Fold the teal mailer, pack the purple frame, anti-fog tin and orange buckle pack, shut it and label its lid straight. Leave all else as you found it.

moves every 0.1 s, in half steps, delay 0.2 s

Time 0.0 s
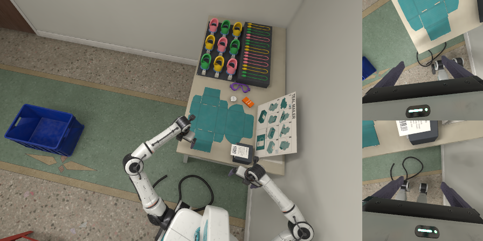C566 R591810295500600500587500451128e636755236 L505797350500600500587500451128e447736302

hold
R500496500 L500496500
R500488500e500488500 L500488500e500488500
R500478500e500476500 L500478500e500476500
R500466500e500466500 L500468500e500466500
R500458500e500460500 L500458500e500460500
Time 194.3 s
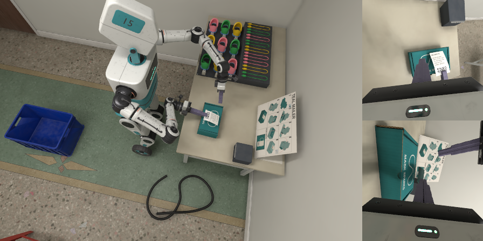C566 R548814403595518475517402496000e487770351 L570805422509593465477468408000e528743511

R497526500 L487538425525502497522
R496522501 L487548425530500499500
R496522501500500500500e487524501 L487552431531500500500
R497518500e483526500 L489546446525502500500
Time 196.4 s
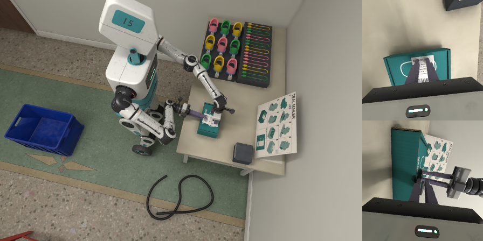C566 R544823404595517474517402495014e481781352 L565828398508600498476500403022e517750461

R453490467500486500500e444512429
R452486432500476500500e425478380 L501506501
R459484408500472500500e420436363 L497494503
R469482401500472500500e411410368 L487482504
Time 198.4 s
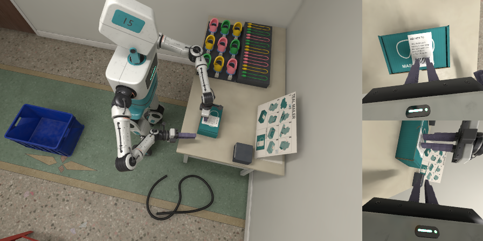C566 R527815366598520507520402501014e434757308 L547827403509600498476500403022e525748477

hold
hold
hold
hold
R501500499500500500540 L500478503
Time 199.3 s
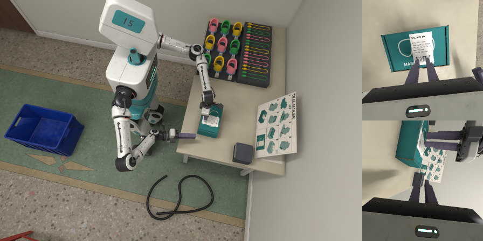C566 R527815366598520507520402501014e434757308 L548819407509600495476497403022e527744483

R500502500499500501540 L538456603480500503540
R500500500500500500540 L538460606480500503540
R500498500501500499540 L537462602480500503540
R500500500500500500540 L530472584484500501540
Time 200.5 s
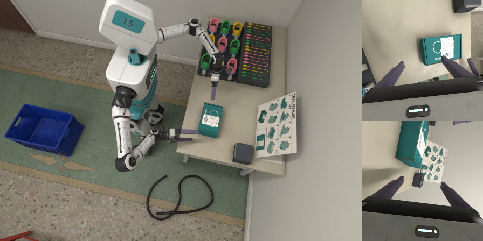C566 R527815366598521507521402502128e434757308 L561804443507596471476474406128e523742529

hold
hold
hold
hold
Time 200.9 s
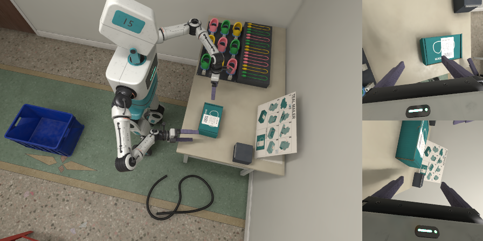C566 R527815366598521507521402502128e434757308 L561804443507596472476474406128e523742529

hold
hold
hold
hold
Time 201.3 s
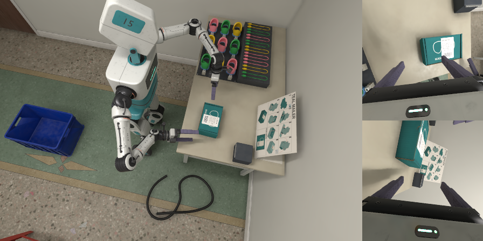C566 R527815366598521507521402502128e434757308 L561804443507596472476474406128e523742529

done
